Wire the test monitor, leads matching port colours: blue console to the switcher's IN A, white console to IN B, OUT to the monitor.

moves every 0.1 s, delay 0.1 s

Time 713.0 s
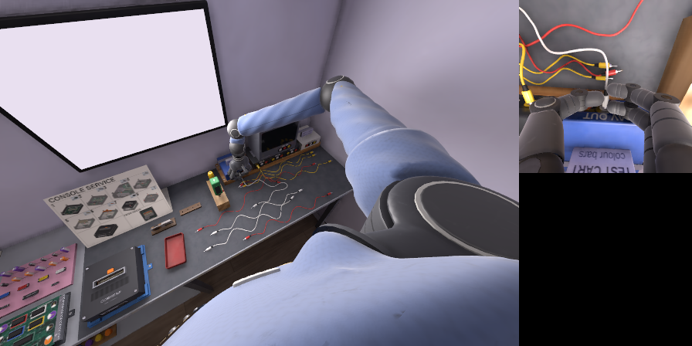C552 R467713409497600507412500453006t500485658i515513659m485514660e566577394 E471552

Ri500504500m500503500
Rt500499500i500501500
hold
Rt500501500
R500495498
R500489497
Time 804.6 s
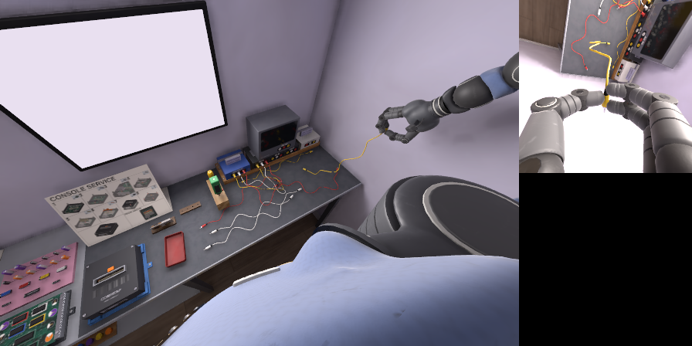C552 R620613388481585548434452558002t500487659i515510661m485513661e682540246 E471552

R454532494496477491500e503555546
R455531493496477491500
R448536491496473489500e499542560
R444539492495472488500e494517567
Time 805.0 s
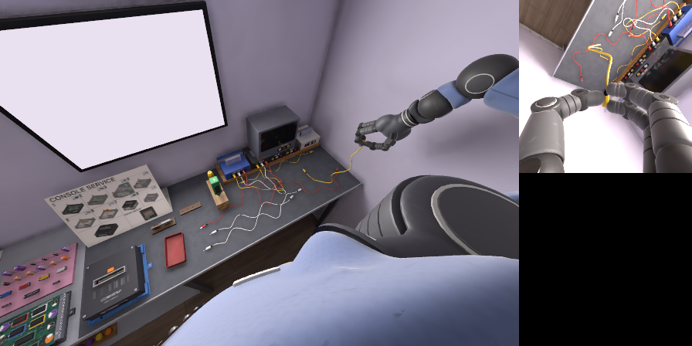C552 R603627385478590537414464536002t500487659i515510661m485513661e683548260 E471552

R451535494495476489500e493498562
R455533493496479491500e489494558
R456533492496480492500e487498559
R457532492496480492500
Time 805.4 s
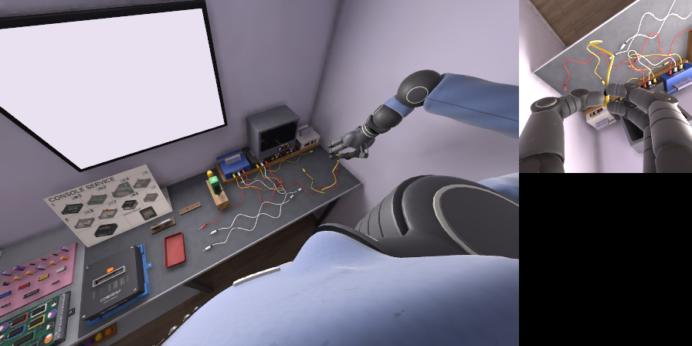C552 R582643381482595524402481504002t500487659i515510661m485513661e680551288 E471552

R458533491496480491500
R458533491497479491500
R457533491497480492500
R459531492497481492500
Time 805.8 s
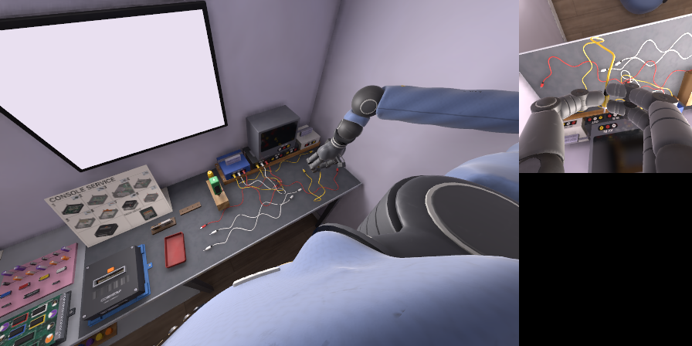C552 R563659378489598514404493474002t500487659i515510661m485513661e670551318 E471552

R460530491497481492500
R465529486498479495500
R470528478499476498500
R472528473500475500500e484510520
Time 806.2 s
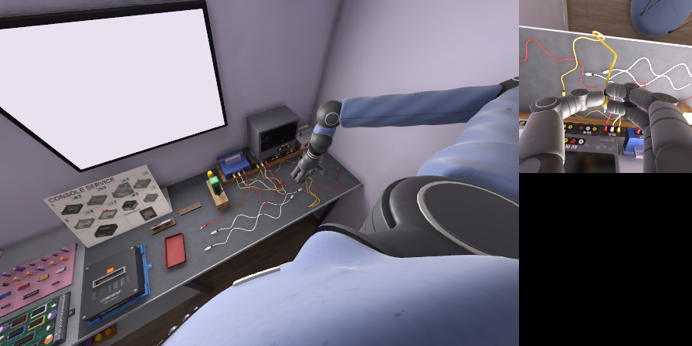C552 R548673373495600508416500446002t500487659i515510661m485513661e655556343 E471552

R473527473500475501500e482508519
R472527475500474501500e480512519
R472528476500474501500e479516518
R472529475500474501500
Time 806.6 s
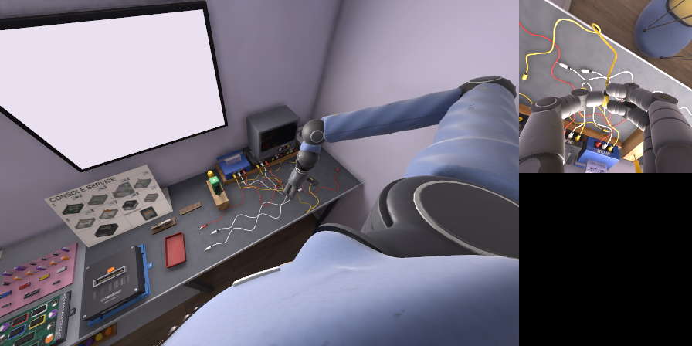C552 R535687363492600505443500418002t500487659i515510661m485513661e644562355 E471552

R472528476500474501500
R473528474500474500500
R473527474500475500500
R472527475500475501500
